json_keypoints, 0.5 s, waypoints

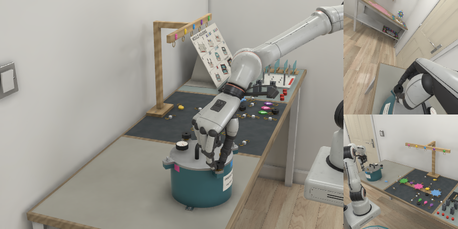R 381 467 162, 0 0 -100, 37 93 0, 12, tips 14 44 176, 23 89 177, 9 64 89, -14 61 79, -31 60 72. Base. Camera -49 1576 790, 43 -82 -37, -89 -45 -3
{"arm": {"points": [381.4, 466.4, 282.2, 375.2, 451.9, 162.1, 387.0, 481.3, 162.2], "thumb": [14.0, 43.6, 175.6], "index": [22.5, 89.4, 177.4], "middle": [9.3, 63.9, 88.5], "ring": [-14.3, 61.2, 79.3], "little": [-31.3, 59.5, 72.2]}, "base": [0.0, 0.0, 0.000]}

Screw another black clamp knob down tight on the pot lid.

{"arm": {"points": [381.4, 466.0, 282.3, 374.2, 448.8, 162.3, 388.4, 482.9, 162.3], "thumb": [11.6, 39.4, 174.8], "index": [23.6, 93.2, 177.4], "ring": [-14.5, 61.6, 78.8], "little": [-30.8, 59.5, 72.3]}, "base": [0.0, 0.1, 0.000]}
